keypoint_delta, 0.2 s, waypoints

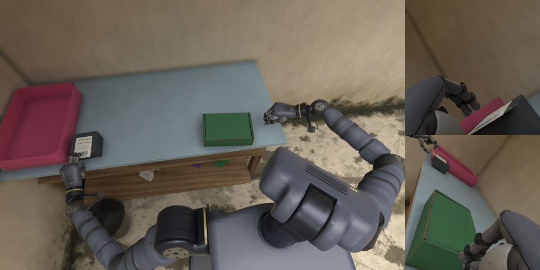R 285 843 584, -43 90 9, -88 -44 20, 0, tips 14 40 124, 24 48 125, 6 50 125, -10 41 61, -22 40 55. L -569 886 416, -25 50 83, 14 87 -48, 39, tips 15 -20 124, 24 -73 125, 7 -74 125, -10 -40 66, -21 -39 59. Base. Camera 972, -2 85 52, 100 2 0

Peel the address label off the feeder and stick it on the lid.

R499500500506502500498498502t500504499i500501500m500500500r501499501l500500500 L499505515498497501499509495t500498500i500504500m500504500r500501499l501500499 B500500500
